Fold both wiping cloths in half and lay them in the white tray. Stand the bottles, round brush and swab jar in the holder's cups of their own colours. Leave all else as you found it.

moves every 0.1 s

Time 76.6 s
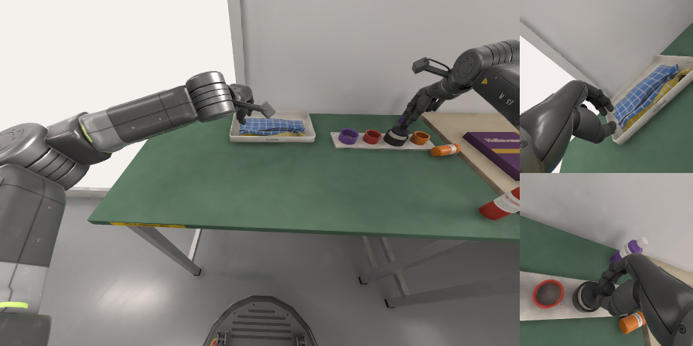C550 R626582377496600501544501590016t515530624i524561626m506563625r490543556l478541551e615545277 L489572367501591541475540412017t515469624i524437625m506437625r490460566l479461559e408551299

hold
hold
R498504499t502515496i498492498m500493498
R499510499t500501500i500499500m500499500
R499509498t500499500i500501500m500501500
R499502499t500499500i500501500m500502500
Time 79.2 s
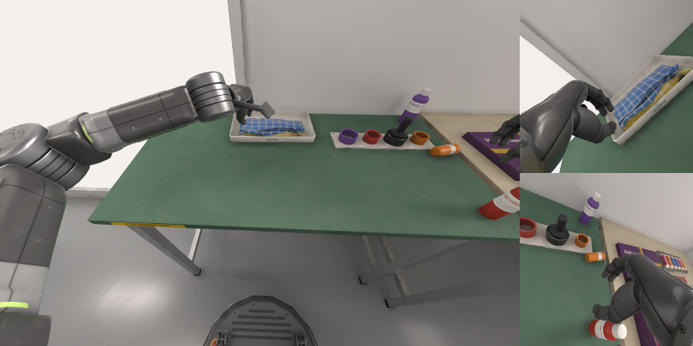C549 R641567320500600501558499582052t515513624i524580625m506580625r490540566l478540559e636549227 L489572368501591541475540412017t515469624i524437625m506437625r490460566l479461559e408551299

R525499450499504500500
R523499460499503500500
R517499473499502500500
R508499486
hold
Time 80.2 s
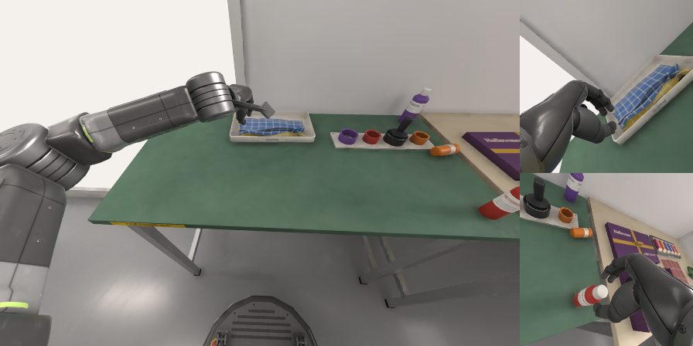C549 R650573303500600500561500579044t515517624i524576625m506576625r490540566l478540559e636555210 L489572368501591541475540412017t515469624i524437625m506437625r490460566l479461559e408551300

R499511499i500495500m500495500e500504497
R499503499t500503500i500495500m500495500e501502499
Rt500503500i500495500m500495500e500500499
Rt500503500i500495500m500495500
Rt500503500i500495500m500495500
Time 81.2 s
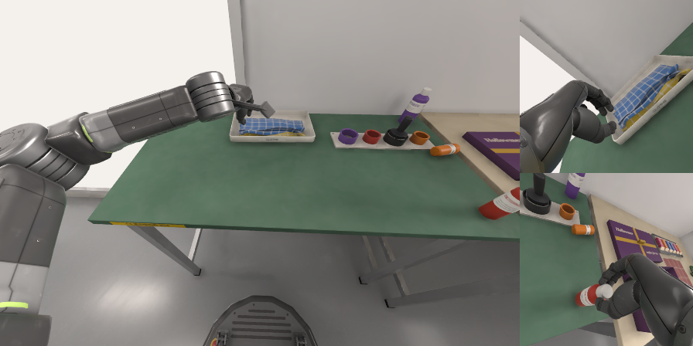C549 R650577303499600500562500579021t515525624i524561626m506562626r490540566l478540559e636556209 L489572368501591541475540412017t515469624i524437625m506437625r490460566l479461559e408551300

Ri500499500m500499500
Rt501511498i499496499m500495498r500500499l501500499
Rt502521494i498491496m499490495r500500497l501500497
R499491500
R498477501t501520494i498489496m499489495r500500497
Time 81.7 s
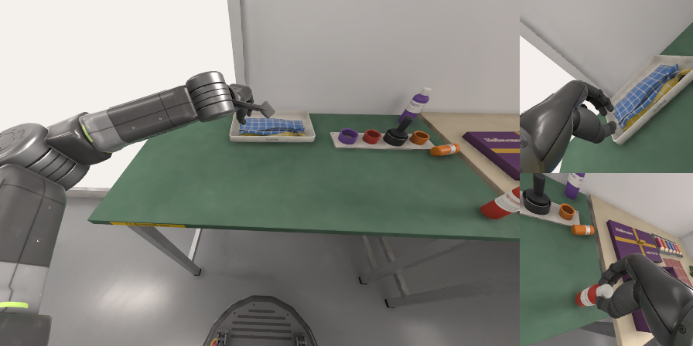C549 R650576303499600500562500579018t516527624i524559625m506561625r490540564l479540557e636556210 L489572368501591541475540412017t515469624i524437625m506437625r490460566l479461559e408551300

R491470510500498499500t501521494m500489496r500500497l500500498
R479476525500496499500l500500498
R470485537500493500500t502524492i498488496m500488495r500500497l500501498
R467491542500492500500t502527491i498486495m499486494r500500497l501501498
R467493542500492500500t502528490m499485493l500501498
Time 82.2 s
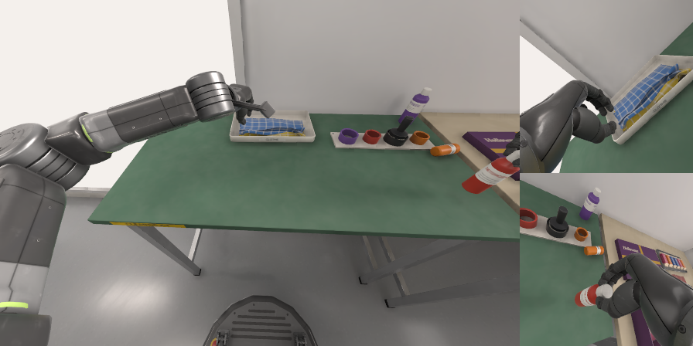C549 R639566318500600500554500584017t515527624i524559625m506560625r490540559l479541554e637550224 L489572368501591541475540412017t515469624i524437625m506437625r490460566l479461559e408551299

R466494542500492500500r500501497l500501498
R466494542501492500500l500501498e494486539
R466493543501492500500e491484539
R466493542501492500500r500501499e489485540
R467494542500492500500e487487542
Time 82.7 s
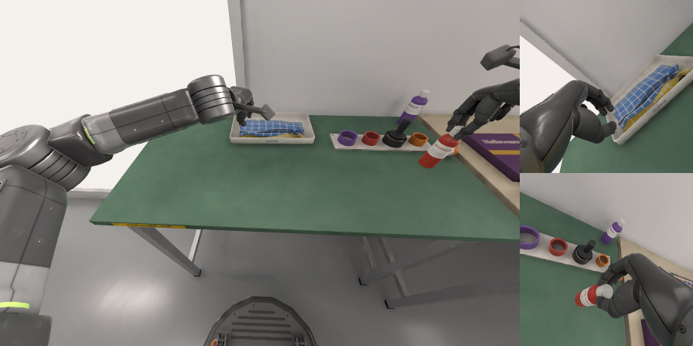C549 R623565341500600500541501591017t515528624i525558625m506560625r490541557l479542551e633544245 L489573368501591541475540412017t515469624i524437625m506437625r490460566l479461559e408551300

R467494542500492500500e483489541
R467493542501493499500r499502499e480489540
R466493541501493499500
R467493541501492500500
R470494537501493500500
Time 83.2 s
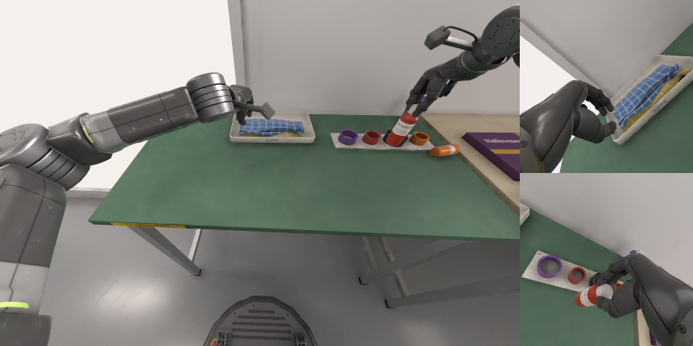C549 R607562363500600499528501596017t515528624i525558625m506560625r490543556l478542551e623538265 L489573368501591541475540412017t515469624i524437625m506437625r490460566l479461559e408551299

R477495529501495500500
R485497517501497500500
R493497506
hold
hold
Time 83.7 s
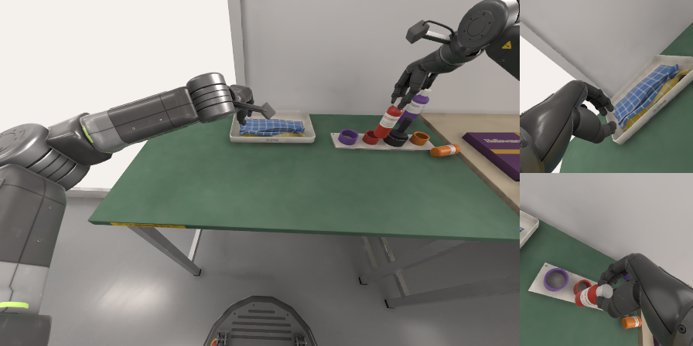C549 R602562369500600500525500597017t515528624i525558625m506560625r490543556l478542551e617537273 L489573367501591541475540412017t515469624i524437625m506437625r490460566l479461559e408551299

R499498499
R499499502
R502500513
R505501524
R505507525
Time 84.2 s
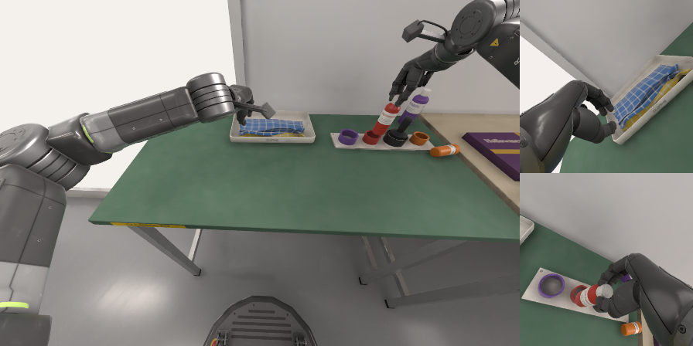C549 R603562376500600500525500597017t515528624i525558625m506560625r490543556l478542551e613537277 L489573368501591541475540412017t515469624i524437625m506437625r490460566l479461559e408551299

R503512518499500499500
R501514509
R500513502
R499513499501500500500
R499512498
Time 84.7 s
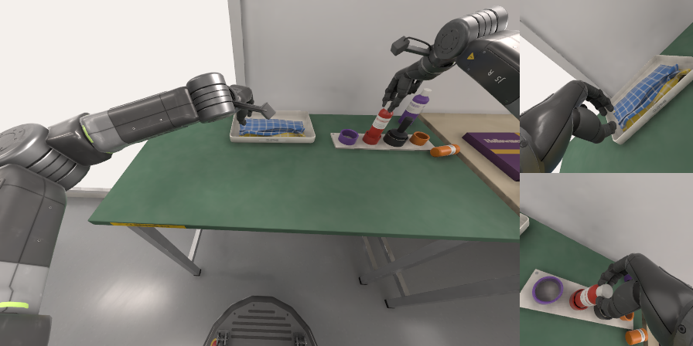C549 R604570379500600499525501597017t515528624i525558625m506560625r490543556l478542551e610539280 L489573367501591541475540412017t515469624i524437625m506437625r490460566l479461559e408551299

R499507499
hold
hold
hold
R499505498t502521493i497490496m500489495
R499511499t501507499i499496499m500496499
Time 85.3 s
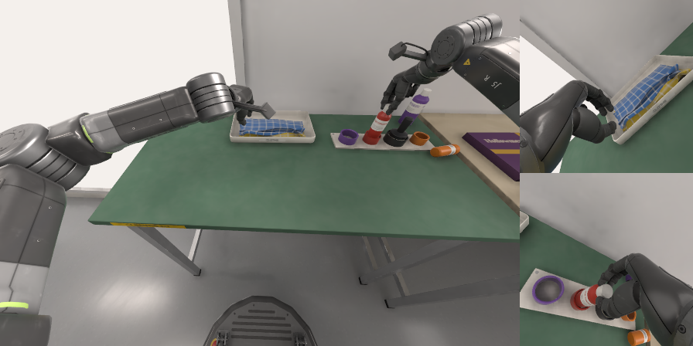C549 R604573379500600500525500597017t515527624i525558625m506560625r490543556l478542551e611541280 L489573368501591541475540412017t515469624i524437625m506437625r490460566l479461559e408551299

R499510499t500499500i500501500m500501500
Rt500499500
R499500498t500499500i500502500m500502500
Rt500498500i500502500m500502500
Rt500495500i500507500m500507500r500499501l500499501
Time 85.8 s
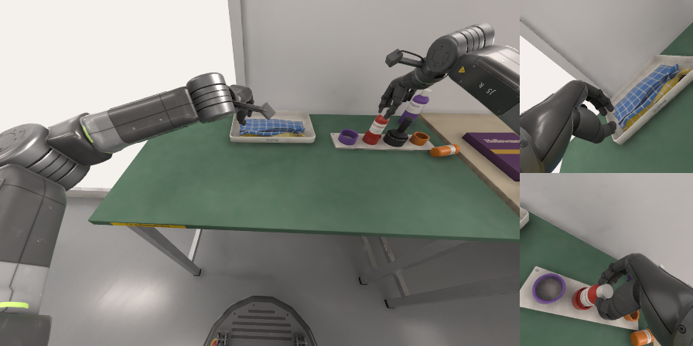C549 R604575379500600499525501597022t515525624i525561626m506563626r490543556l478542551e612542279 L489573368501591541475540412017t515469624i524437625m506437625r490460566l479461559e408551299

Rt500491499i500514499m500513499r500499502l500500503
Rt500491500i499515500m500513500r500498506l500499503
Rt500495500i499510500m500508500r500499504l501497504
Rt500499500r500499507l501498505
R499497499t500501500l500500503 L498498498
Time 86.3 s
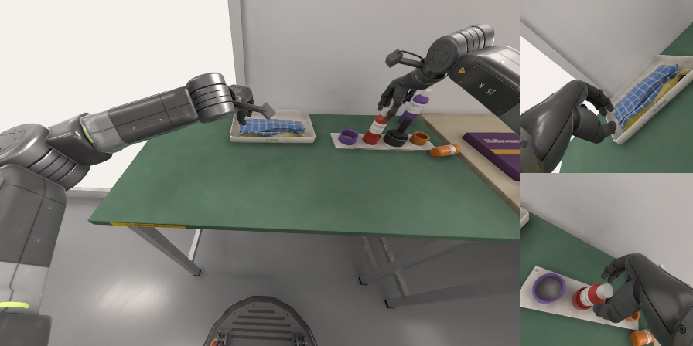C549 R604575379500600499525501597046t515516624i524577625m506577626r490541562l479539556e612542279 L489573368501591541475540412017t515469624i524437625m506437625r490460566l479461559e408551299

R499484498t500496500i500505500m500505500r500499503l500500503 L486497494
R497469495500499501500t500494500i500506500m500506500r500500502 L470494488
R492471479500496503500r500500501 L455491483
R487487459500493507500 L447490480
R486502445501491510500 L445489478e454498464
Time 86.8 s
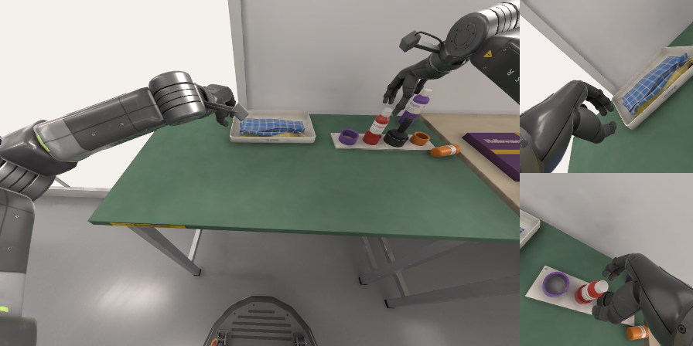C549 R602567374497600499521501598057t515511624i524583625m506583626r490540566l478539559e617540274 L476570363501591541475540412017t515469624i524437625m506437625r490460566l479461559e394551291

R486508441500490511500e537513453 L445489478e457496460
R483510442500489511500 L452490482e464498463
R478510444500489511500 L463493486e475499471
R471512455500489512500 L479497492
R464515468499488513500 L491498497
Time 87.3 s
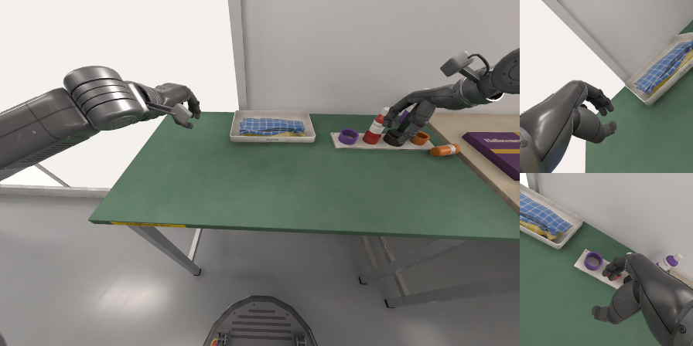C549 R591571345478597499502501600058t515510624i524583625m506583626r490540566l478539559e631546252 L453566354501591541475540412017t515469624i524437625m506437625r490460566l479461559e378550275

R464522495499487513500
R469529520500488512500
R477528531500491510500 L499499500
R484523527500493507500
R491512516501496504500 L499498498
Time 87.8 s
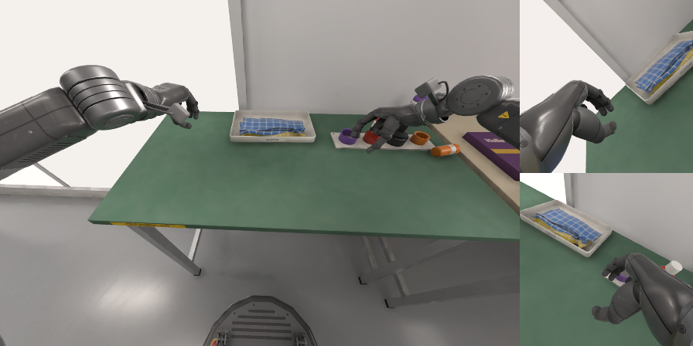C550 R577584351461592492483501599058t515510624i524583625m506583626r490540566l478539559e628552259 L452566354501591541475540412017t515469624i524437625m506437625r490460566l479461559e378550274

R496504505
hold
hold
hold
hold
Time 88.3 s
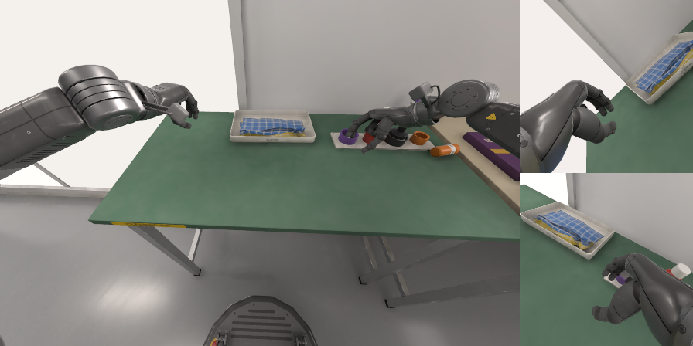C549 R576585353460591493482500598058t515510624i524583625m506583626r490540566l478539559e627553260 L452566354501591541475540412017t515469624i524437625m506437625r490460566l479461559e378550275

hold
R500499499 L500499499
hold
hold
L500499499
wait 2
B500499500
B500493500
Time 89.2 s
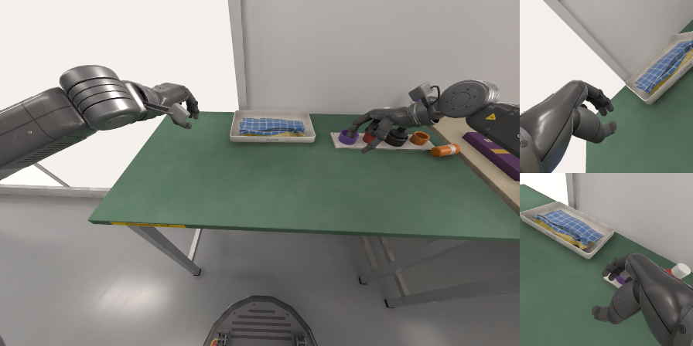C549 R576585353460592493482500598058t515510624i524583625m506583626r490540566l478539559e628553260 L453566354501591541475540412017t515469624i524437625m506437625r490460566l479461559e378550275

B501483500
B502472500
B502463500
B503455500
R501499499 B503448499
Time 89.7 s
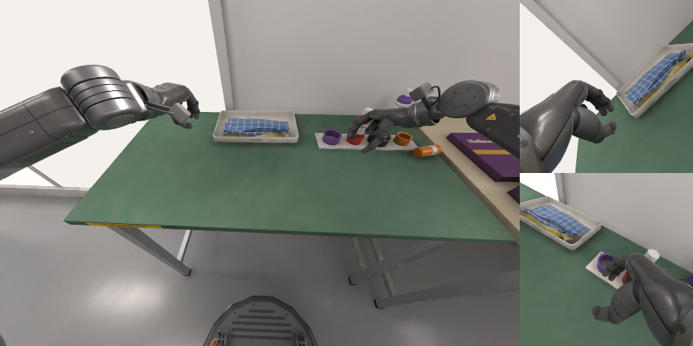C549 R576585353460591493482500598058t515510624i524583625m506583626r490540566l478539559e628553260 L453566354501591541475540412017t515469624i524437625m506437625r490460566l479461559e379550275

B504442499
L501499499 B504439500
B504436500
B504435500
B504435499
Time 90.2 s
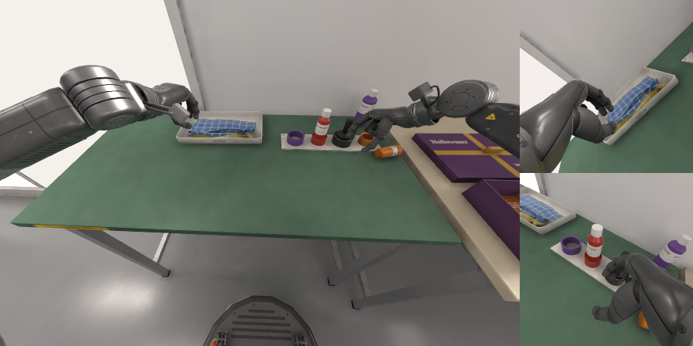C549 R576585353460591493482500598058t515510624i524583625m506583626r490540566l478539559e624553260 L452566354501591541475540412017t515469624i524437625m506437625r490460566l479461559e375550275

B503438499
B503442500
B503448500
B503454500
B502462500
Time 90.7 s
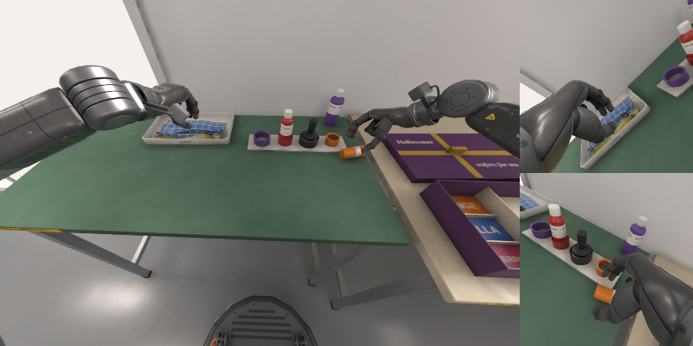C549 R575585353460591493482500598058t515510624i524583625m506583626r490540566l478539559e624553260 L452566354501591541475540412017t515469624i524437625m506437625r490460566l479461559e375550275

B502471500
B501481500
B501491500
hold
hold
